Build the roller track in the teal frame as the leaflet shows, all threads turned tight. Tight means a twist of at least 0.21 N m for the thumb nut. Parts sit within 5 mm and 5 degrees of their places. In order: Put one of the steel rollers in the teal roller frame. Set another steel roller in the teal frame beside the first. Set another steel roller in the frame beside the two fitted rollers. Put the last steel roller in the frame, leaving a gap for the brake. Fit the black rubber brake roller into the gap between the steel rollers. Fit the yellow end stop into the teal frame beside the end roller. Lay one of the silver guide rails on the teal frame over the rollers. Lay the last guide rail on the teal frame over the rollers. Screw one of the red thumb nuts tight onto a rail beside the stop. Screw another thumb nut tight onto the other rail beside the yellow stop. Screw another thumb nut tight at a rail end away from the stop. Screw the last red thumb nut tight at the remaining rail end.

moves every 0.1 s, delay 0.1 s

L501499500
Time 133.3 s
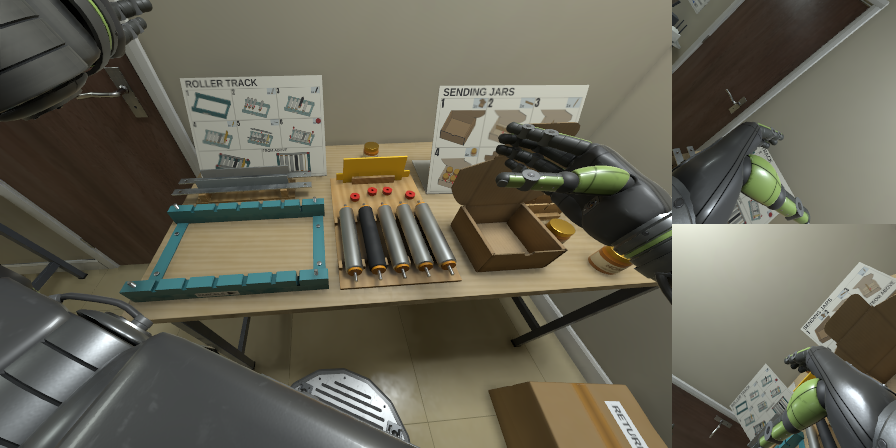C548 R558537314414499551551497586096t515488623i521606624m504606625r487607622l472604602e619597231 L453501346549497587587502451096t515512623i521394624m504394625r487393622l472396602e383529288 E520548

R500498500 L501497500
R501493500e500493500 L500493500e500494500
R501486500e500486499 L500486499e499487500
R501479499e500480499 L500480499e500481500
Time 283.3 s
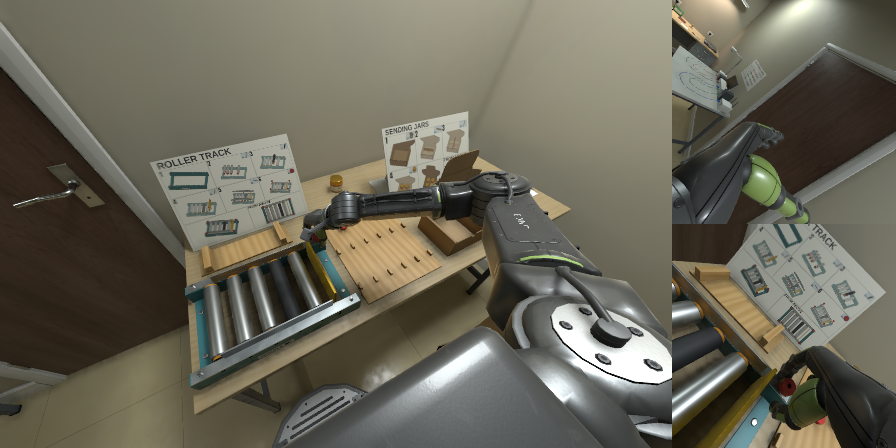C546 R492635366499600501437499577040t515524624i525576626m507581627r490540566l479539559e581569331 L386501276472497596596502528096t515512623i521394624m504394625r487393622l472396602e380530186 E474547

R509502525t500499500i499494499m499486497
R490501526i498489498m500494498
R478499511m500501500
R477498493i500499500m500503501
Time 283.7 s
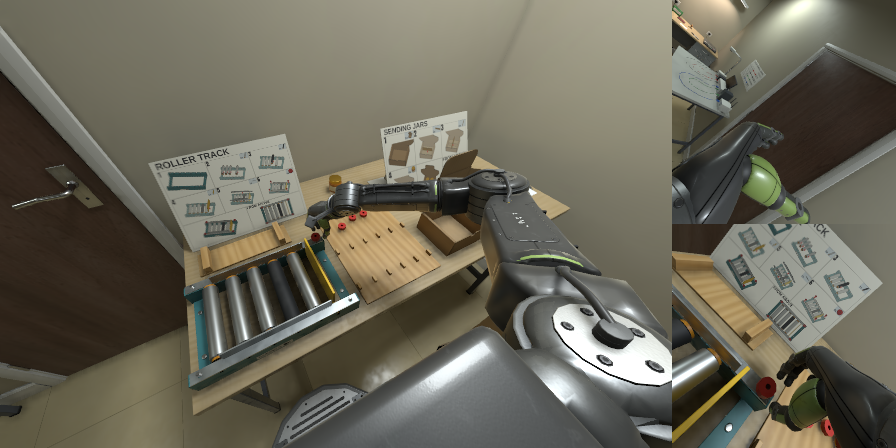C546 R489636374499600500437500578031t515523624i524569625m506568624r490540566l479539559e575569332 L386501276472497596596502528096t515512623i521394624m504394625r487393622l472396602e379529185 E474547

R478499483i500501500l500500501
R479498478
R494498473t512508500i500501500e501502499
R513499473t509511500e517498495
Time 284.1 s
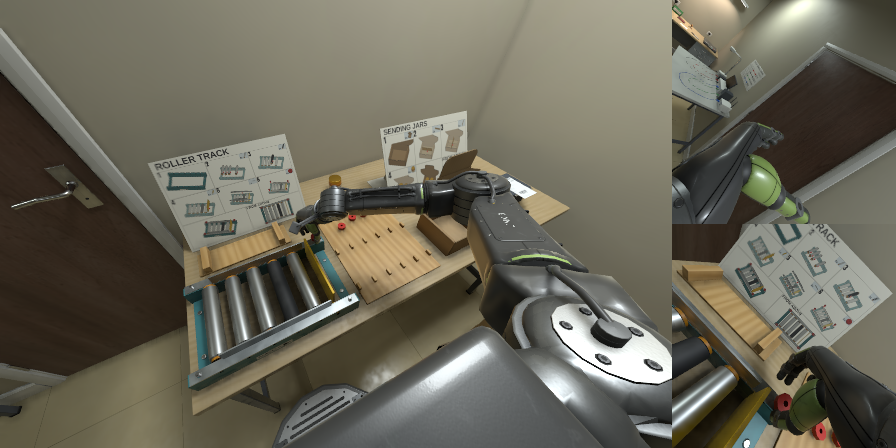C546 R483636366500600500437500578035t515521624i524570625m506571625r490540566l479539560e572571333 L386501276472497596596502528096t515512623i521394624m504394625r487393622l472396602e379530185 E474547

R524500488t502503500
R525499506t498500500
R527501517
R525502520m498488497
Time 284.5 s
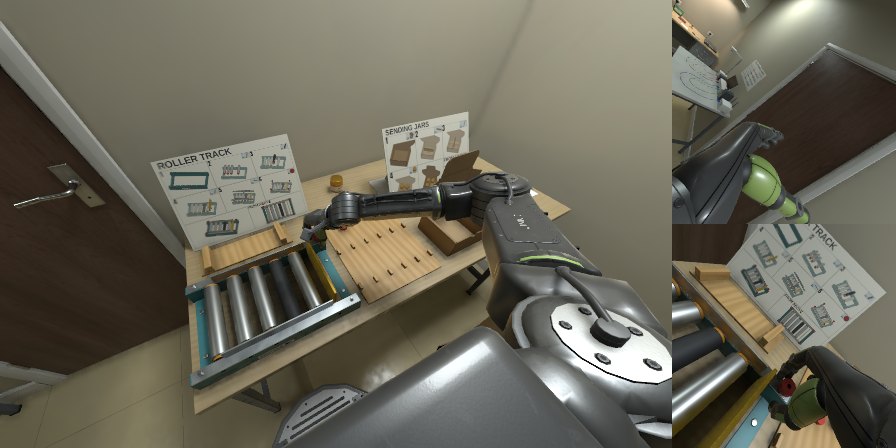C546 R492636366499600501437499577040t516523624i525576626m507580627r490540566l479539560e581569330 L386501276472497596596502528096t515512623i521394624m504394625r487393622l472396602e380529185 E474547

R509502525m498487497
R490502526i497489499m500495499
R478499511m500501500
R477498493i500499500m500502501
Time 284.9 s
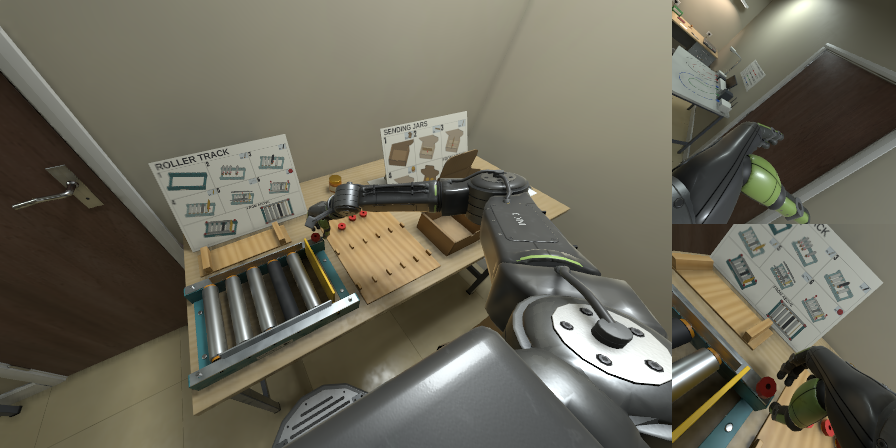C546 R489637374500600500437500578031t515523624i523570625m506569625r490540566l479539560e575570332 L386501276472497596596502528096t515512623i521394624m504394625r487393622l472396602e379530185 E474547

R478498483e483501505
R479498478t506502500
R494497473t512508500i500501500m500501500
R513498473t509511500
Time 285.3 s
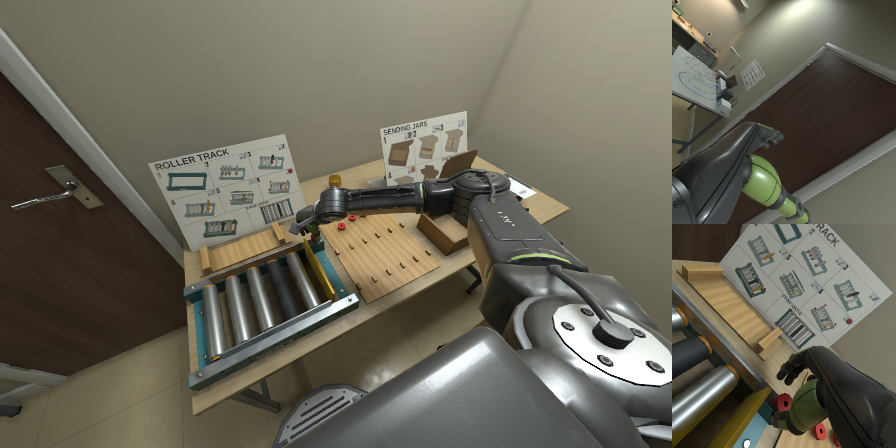C546 R483636366500600500437500578035t514521624i524570625m506570625r490540566l479539560e572571333 L386501276472497596596502528096t515512623i521394624m504394625r487393622l472396602e379530185 E474547

R524499488t502503500
R525500506t499500500
R526501517m499494499
R525502520t498499500m498488498
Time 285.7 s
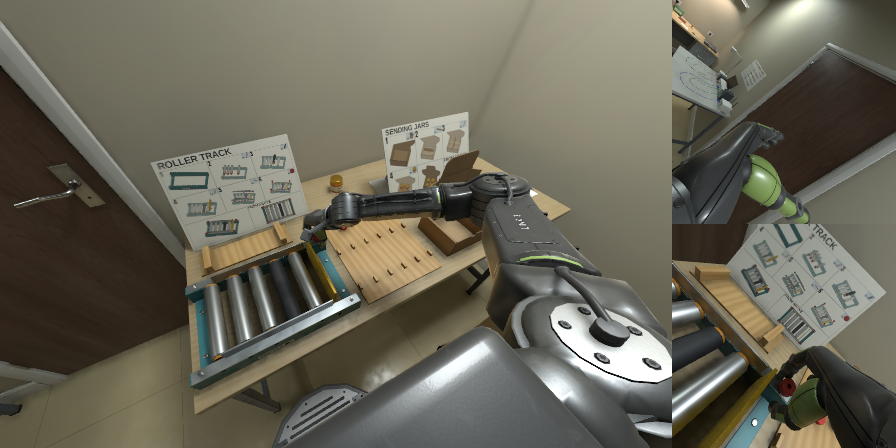C546 R492636365499600501437499577040t516523624i525576626m507580627r490540566l479539560e581570330 L386501276472497596596502528096t515512623i521394624m504394625r487393622l472396602e380530185 E474547

R510502525m499486497
R490502526i498489499m500495498
R477499511m500501500e474499510
R477498493i500499500
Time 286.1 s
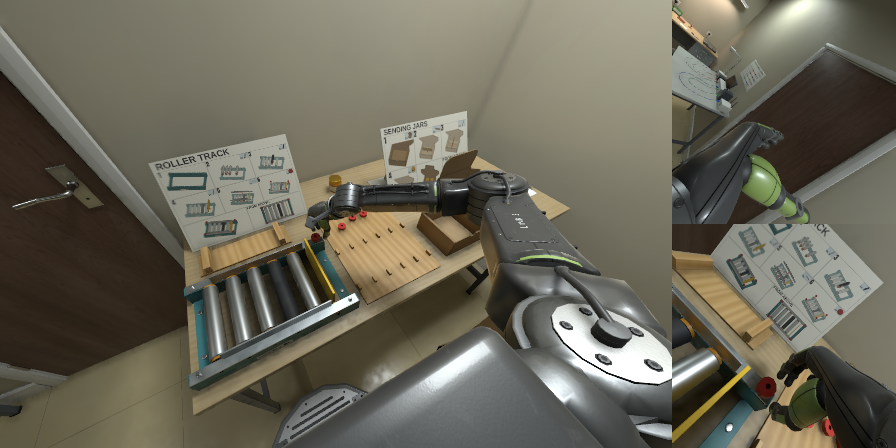C546 R489637374500600500437500578031t514523624i524570625m506568624r490540566l479539560e574569332 L386501276472497596596502528096t515512623i521394624m504394625r487393622l472396602e379530185 E474547

R479498484
R480498478t507503500
R494498472t512508500i500501500
R513498473t510511499
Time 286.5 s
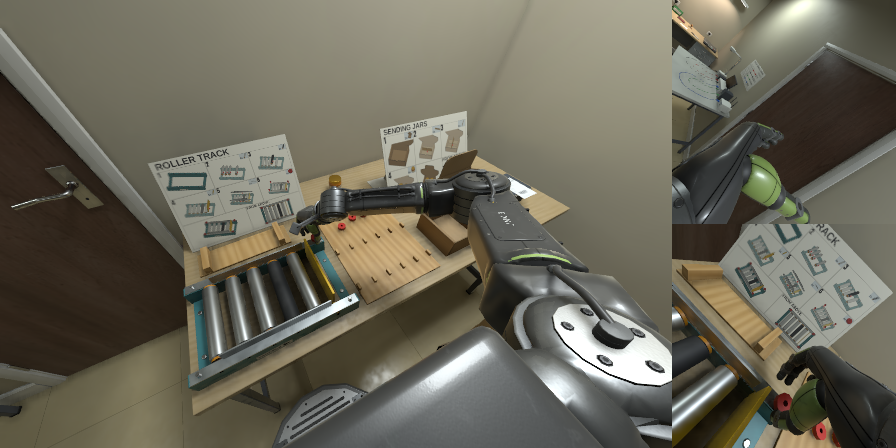C546 R483637366500600500437500578034t515521624i524570625m506570625r490540566l479539560e572571333 L386501276472497596596502528096t515512623i521394624m504394625r487393622l472396602e379530185 E474547

R524499488t502503500
R524500506t498500500
R526501517
R526502521m498488498
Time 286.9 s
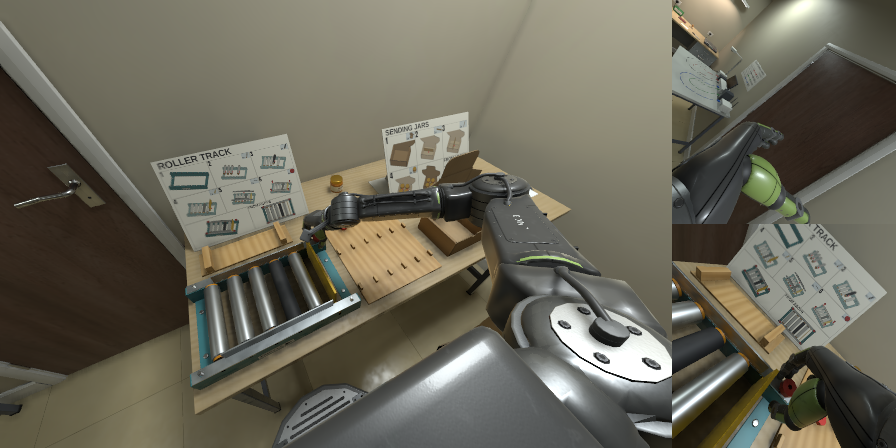C546 R492636365499600501437499577040t516524624i525576626m507580627r490540566l479539560e581570330 L386501276472497596596502528096t515512623i521394624m504394625r487393622l472396602e380530186 E474547

R510502525m499486497e496494503
R491502526i498489499m500494498
R478499512m500501500
R477499493i500499500
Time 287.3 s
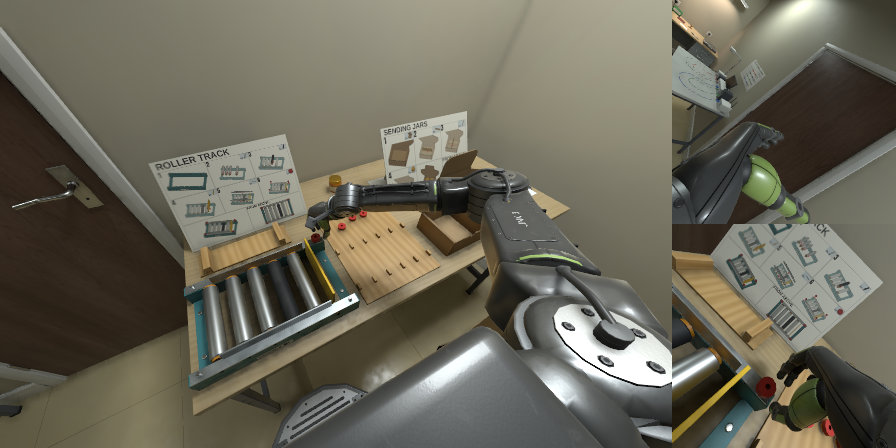C546 R489637374499600500437500578031t515523624i524570625m506568624r490540566l479539560e574569332 L386501276472497596596502528096t515512623i521394624m504394625r487393622l472396602e379530185 E474547

R478498483m500503501
R480498478t507502501
R494498472t512508500i500501500
R513498473t509511500
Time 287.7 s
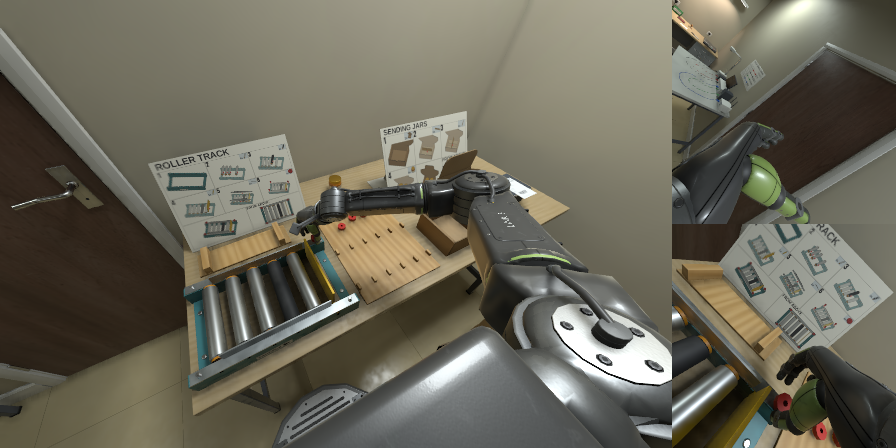C546 R483637366500600500437500578035t515521625i524570625m506571625r490540566l479539560e572571333 L386501276472497596596502528096t515512623i521394624m504394625r487393622l472396602e379530185 E474547

R524499488t502503500e522495494
R524499506t499500500
R526501517t498498500m499494499
R525502521t498499500m498488498
